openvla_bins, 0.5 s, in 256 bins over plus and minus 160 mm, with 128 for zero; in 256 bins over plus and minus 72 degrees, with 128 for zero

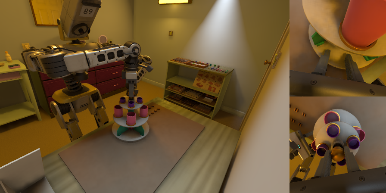R -67 -18 700, -5 89 45, 6 46 -89, 29. L -75 119 872, 7 95 -30, -99 2 -16, 35. Base. Camera 547, 6 -89 -46

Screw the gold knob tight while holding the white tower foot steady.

128 128 128 122 221 176 50 128 128 128 128 128 128 80 128 128 128
